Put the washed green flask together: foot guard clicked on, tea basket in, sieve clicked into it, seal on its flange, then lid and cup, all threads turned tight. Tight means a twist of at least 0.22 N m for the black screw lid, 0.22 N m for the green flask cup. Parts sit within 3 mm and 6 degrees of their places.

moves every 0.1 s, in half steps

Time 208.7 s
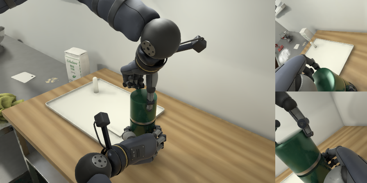C532 R506607370500539592600496502064t521509625i523589625m505588625r488584621l472584609e502601249 L506580373500600500535500406046t515497625i515416625m506455563r490457556l478458551e452505388

hold
L502504500500522500500
L504504501500546500500
L504504501500570502500
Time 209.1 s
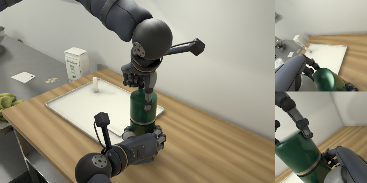C532 R506607369500539592600496502064t521509625i523589625m505588625r488584621l472584609e502601249 L507580373500600500514500401046t515496625i514416625m506455563r490457556l478458551e450504389

L504504501500586502500e460478537
L504504501498598500500
L504504499498604500500e438486557
L504504499500608500500
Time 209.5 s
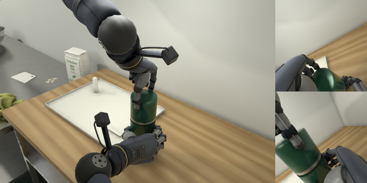C532 R506607369500539592600496502064t521509625i523589625m505588625r488584621l472584609e502601249 L507580372499600500445500416046t515496625i514416625m506455563r490457556l478458551e440500399

L503504497500608500500e429504560
L503504497500606500500
L503504497500604500500e433518551
L503504497498594500500e445512538
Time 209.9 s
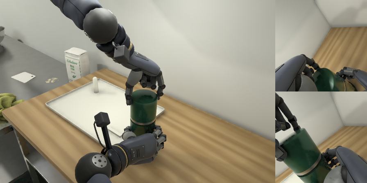C532 R506607369500539592600496502064t521509625i523589625m505588625r488584621l472584609e502601249 L508580372499600501403500477046t515497625i514416625m506455563r490457556l478458551e426502411

L501504496498582500500e462502521
L501504496498576500500
L501504496498572500500
L502504499498566500500e486562530
